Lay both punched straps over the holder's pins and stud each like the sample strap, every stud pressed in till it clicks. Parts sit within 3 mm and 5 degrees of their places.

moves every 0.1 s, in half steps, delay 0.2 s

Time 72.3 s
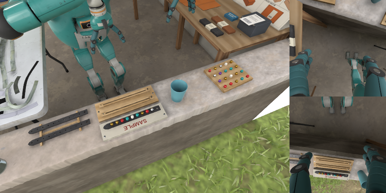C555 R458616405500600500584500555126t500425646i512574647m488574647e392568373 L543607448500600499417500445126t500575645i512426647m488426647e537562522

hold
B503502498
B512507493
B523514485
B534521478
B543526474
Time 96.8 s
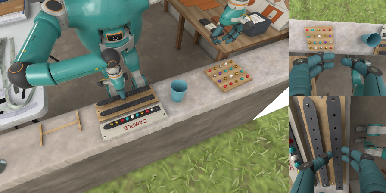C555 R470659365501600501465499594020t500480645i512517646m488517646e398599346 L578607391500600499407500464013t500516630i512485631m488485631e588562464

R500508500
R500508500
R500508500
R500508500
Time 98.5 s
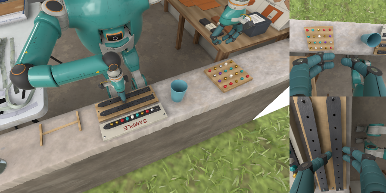C555 R470662365501600501465499593027t500477645i512520646m488521647e398601346 L578607391500600499407500464013t500516630i512485631m488485631e588562464

hold
hold
R500498500i500502500
R500492500
R500480500t500501500m500501500 L500502500500498500500
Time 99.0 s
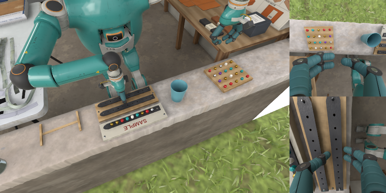C555 R470662365501600501464499593033t500473645i512523646m488522647e398601347 L578607391500600499407500464013t500516630i512485631m488485631e588562464

R500468500t500502500m500502500 L501506502500496500500
R494456499 L504514507500490500500
R482442496 L508522510500482500500
R469438493e467456500 L511530513500476500500
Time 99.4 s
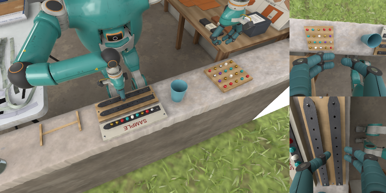C555 R470657365501600501465499593033t500474645i512524646m488524647e398599346 L579608391500600499408500461013t500516630i512485631m488485631e588562464

R454440487 L514540518500470500500
R436448485 L517550523500466500500
R420460481 L519558525500466500500
R411476479 L522564528500466500500
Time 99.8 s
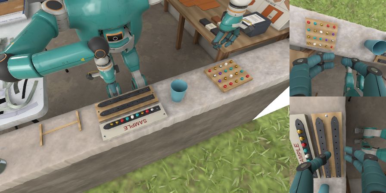C555 R462644363501600501465500594033t500475645i512524646m488524647e391591347 L581616394500600499418500443013t500516630i512485631m488485631e589565468

R407488478 L526568531500464500500
R405496477 L525572533502464500500
R405498475 L524572530500466500500
R403500475e408462566 L520572527500466500500
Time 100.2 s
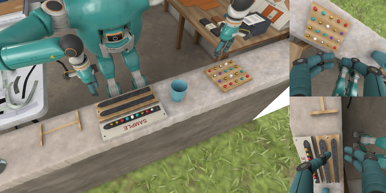C555 R442639358501600501465500593033t500475645i512524646m488524647e370585353 L587630400500600500436500423013t500516630i512485631m488485631e590568475

R405500477 L519566523500466498500
R405500477 L516560518500468498500
R405502475 L511552515500472500500
R405500475 L507542512500480500500
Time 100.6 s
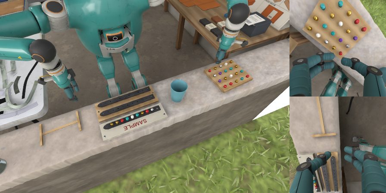C555 R420639353501600501464499593033t500475645i512524646m488524647e349578368 L591646406500600500458500409013t500516630i512485631m488485631e590571479

R411500479 L506534508500488500500
R420500481 L503524505500492500500
R438500483 L502514500
R454500487 L500508500
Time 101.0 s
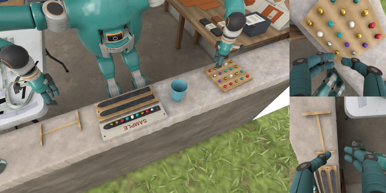C555 R400639348501600501464499593033t500475645i512524646m488524647e338570384 L593655408500600500471500404013t500516630i512485631m488485631e591572479

R471500493 L500504500
R484500496
R494500499
hold
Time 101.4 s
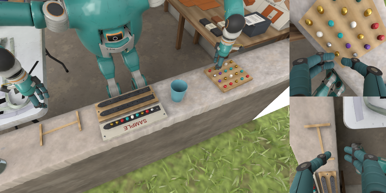C555 R391639346501600501464499593033t500475645i512524646m488524647e335566392 L593656408500600500472500404013t500516630i512485631m488485631e591572479

hold
L500508500
L500518500
L500524500
L500526500
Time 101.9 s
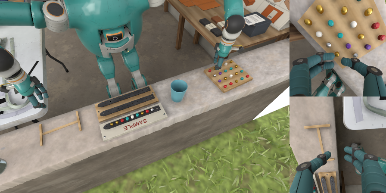C555 R391639346501600501464499593033t500475645i512524646m488524647e335566392 L593658408500600500472500404013t500516630i512485631m488485631e591572479

L500522500
L500514500t500496500i500504500m500504500
L500508500t500495500i500505500m500505500
L500504500t500495500i500505500m500505500
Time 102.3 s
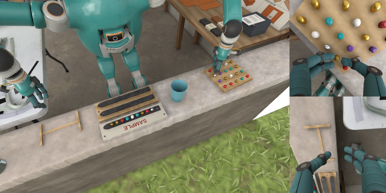C555 R391639346501600501464499593033t500475645i512524646m488524647e335566392 L593662408500600500472500404013t500516630i512485631m488485631e591573477

L500502500t500496500i500505500m500505500
Lt500496500i500505500m500505500
Lt500501500i500505500m500505500
Lt500500499i500501499m500501499
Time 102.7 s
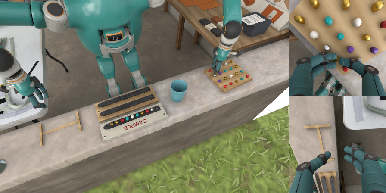C555 R391639346501600501464499593033t500475645i512524646m488524647e335566392 L593663408500600500472500404001t500510630i512491631m488491631e591574476

Lt500499498i500501498m500501498
L500500500t500496498i500502498m500502498
L500492500t500497499i500502499
L498482500
L491472496
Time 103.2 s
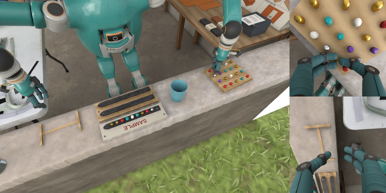C555 R391639346501600501464499593033t500475645i512524646m488524647e335566392 L593663408500600500472500404001t500511629i512492631m488492631e591574476

L480464491
L461458482500498500500
L443456474
L428458466500498500500e499488469
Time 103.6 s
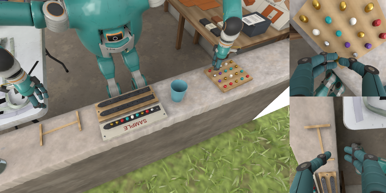C555 R391639346501600501464499593033t500475645i512524646m488524647e335566392 L591658407500600500472500404001t500510630i512492631m488491631e591573478

L419458462500496500500e498484456
L413460459500496500500e497484446
L409466460
L407470457500496500500
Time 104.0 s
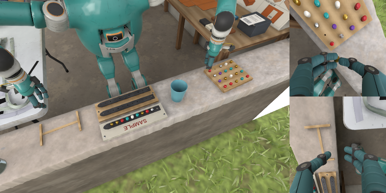C555 R391639346500600501464499593033t500475645i512524646m488524647e335565392 L576648400500600500474500403001t500511630i512492631m488491631e591570472

L409474458
L408478455500496502500
L406484455500496502500e473484413
L406490455500496500500e466478412
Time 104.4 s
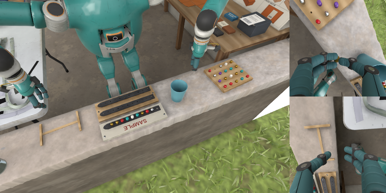C555 R391639346500600501464499593033t500475645i512524646m488524647e335566392 L555641391501600500477500403001t500511630i512492631m488491631e589567457

L406492453500496500500
L406498453
L407502451500496502500
L407506451
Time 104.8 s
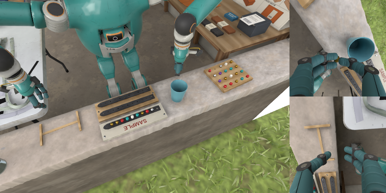C555 R391639346500600501464499593033t500475645i512524646m488524647e335566392 L534638381501600500480500402001t500511630i512492631m488491631e582564437

L408510453500496500500e437496421
L408514453498496500500
L409516451498496500500
L406518453500494500500
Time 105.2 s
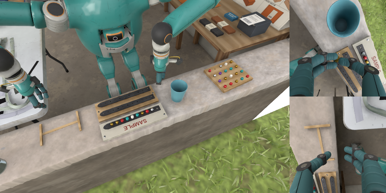C555 R391639346500600501464499593033t500475645i512524646m488524647e335566392 L513640371500600501482501402001t500511630i512492631m488491631e569564418

L408516455498494501500
L407514457498494501500
L407514459498492500500e413514452
L408516462498492500500e409510460
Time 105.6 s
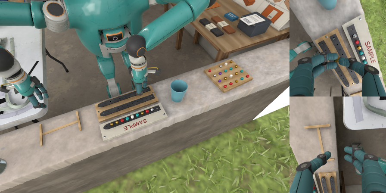C555 R391639346500600501464499593033t500475645i512524646m488524647e335566392 L492643361500600501486501401001t500511630i512492631m488491631e552567403

L413518461
L421522462500498502500
L432522467500498502500
L443522472498498500500
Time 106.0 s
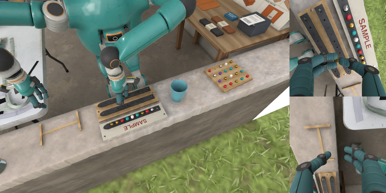C555 R391639346500600501464499593033t500475645i512524646m488524647e335566392 L472647352500600500491501400001t500511630i512492631m488491631e532570393

L452520476498498500500
L465520481
L476520488
L487518493
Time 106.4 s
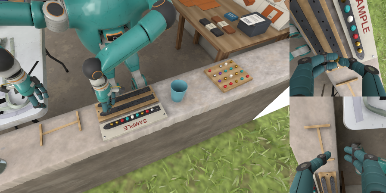C555 R391639346500600501464499593033t500475645i512524646m488524647e335566392 L458652346500600501493501400001t500511630i512492631m488491631e517577390

L497512497
L500506500
hold
hold
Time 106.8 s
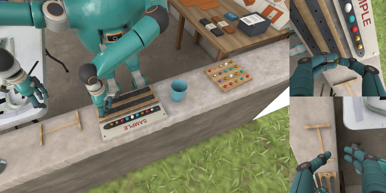C555 R391639346501600501464499593033t500475645i512524646m488524647e335566392 L455655344500600500493500400001t500511630i512492631m488491631e513580389

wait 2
L498504501500498500500
L495508503
L497510503500498500500
L500508502
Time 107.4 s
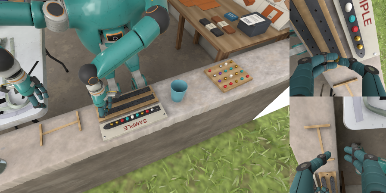C555 R391639346501600501464499593033t500475645i512524646m488524647e335565392 L455656344500600500494500400001t500511630i512492631m488491631e513580389

L500504500
hold
hold
hold
